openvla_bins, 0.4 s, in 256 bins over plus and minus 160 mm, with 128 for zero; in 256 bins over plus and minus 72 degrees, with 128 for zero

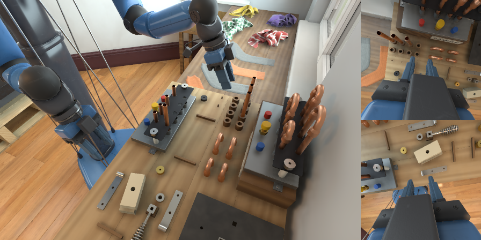R -221 80 578, 38 72 59, -41 70 -59, 40. L 151 -122 651, 41 72 56, -41 69 -59, 32. Base. Camera 628, -3 -66 -75

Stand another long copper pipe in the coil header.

128 128 128 128 128 128 109 188 127 150 128 129 129 86 128 128 128
